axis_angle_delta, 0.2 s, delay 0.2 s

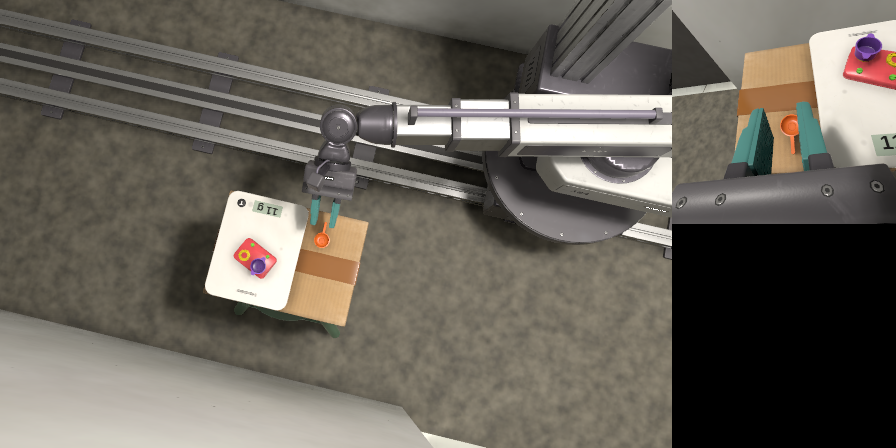R 334 -542 506, 89 5 -46, 5 -100 0, 25. Base. Camera 524 -472 1665, -16 -4 -99, -22 97 0

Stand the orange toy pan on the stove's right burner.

position: 0.0 0.0 -4.0
